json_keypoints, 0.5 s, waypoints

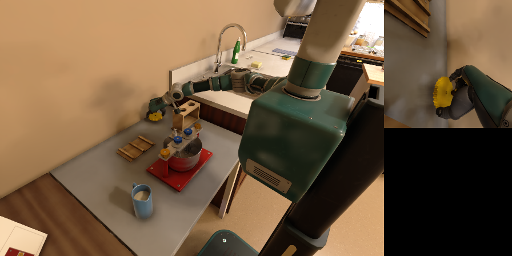R 731 -126 45, 42 -23 -88, 50 87 1, 46, tips 15 6 124, 15 90 126, 6 43 68, -10 40 61, -21 40 55. Base. Camera -10 450 627, 51 -63 -58, -75 -66 7
{"arm": {"points": [681.0, -98.4, 150.3, 714.7, -154.8, 44.6, 747.5, -97.6, 45.1], "thumb": [15.4, 5.7, 124.3], "index": [15.4, 90.2, 125.7], "middle": [6.5, 43.3, 68.5], "ring": [-9.8, 40.5, 60.7], "little": [-20.7, 40.1, 54.9]}, "base": [0.0, 0.0, 0.000]}

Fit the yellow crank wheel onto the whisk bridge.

{"arm": {"points": [581.4, -69.9, 227.0, 630.0, -109.2, 121.4, 643.9, -59.7, 121.9], "thumb": [15.6, 35.6, 121.2], "index": [17.1, 59.6, 122.6], "middle": [6.5, 44.3, 63.0], "ring": [-9.8, 41.5, 57.1], "little": [-21.2, 41.0, 51.3]}}
